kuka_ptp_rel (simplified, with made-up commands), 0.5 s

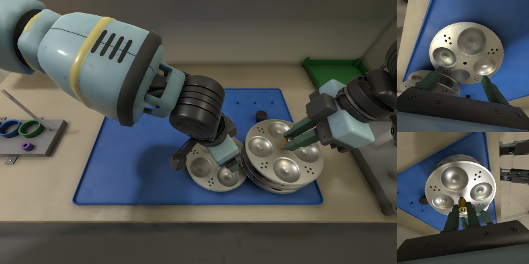R joints 120 66 -83 134 100 -75 -12, 385 -198 129, 7 35 -93, -98 18 0, 18. L joints 134 11 -111 116 82 -53 46, 397 -61 56, 16 -30 -94, 89 46 0, 91. Torso joints 391. Base. Head 0 56. Camera 192 0 442, 56 0 -83, 0 -100 0

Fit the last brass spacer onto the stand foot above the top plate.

R: PTP_REL {A1 -1.43, A2 0.30, A3 -0.70, A4 0.12, A5 -1.60, A6 1.07, A7 -0.44}
R: GRIP(42.8)
